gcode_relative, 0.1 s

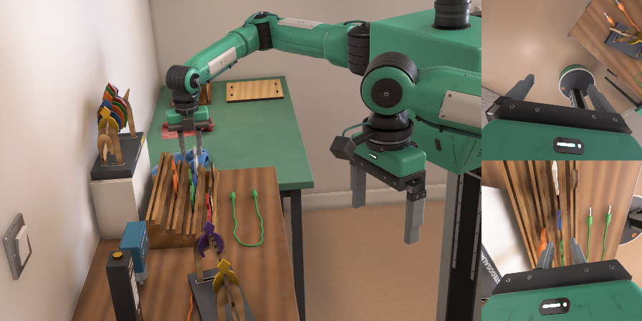R 497 -488 166, 0 0 -100, -93 36 0, 34. L 528 347 375, 0 -1 -100, -1 -100 1, 110. Camera 1054 951 852, -40 -81 -43, -88 47 -7

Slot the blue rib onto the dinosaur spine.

T1 G91 G1 X-2.7 Y-7.1 Z-13.0 A0.1 B0.1 C-1.7 S33.9
